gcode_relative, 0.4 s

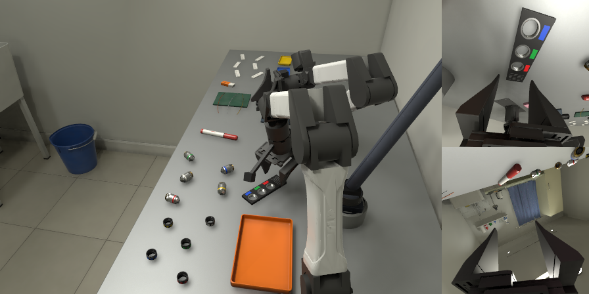R 277 -346 114, 92 36 -13, -35 93 10, 75. L 190 -72 41, -16 -28 -95, 79 -61 5, 60. Camera 153 681 687, 19 -79 -59, -98 -22 -3

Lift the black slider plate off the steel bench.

T2 G91 G1 X-2.9 Y-7.2 Z-4.6 A1.2 B1.1 C-1.1 S60.3
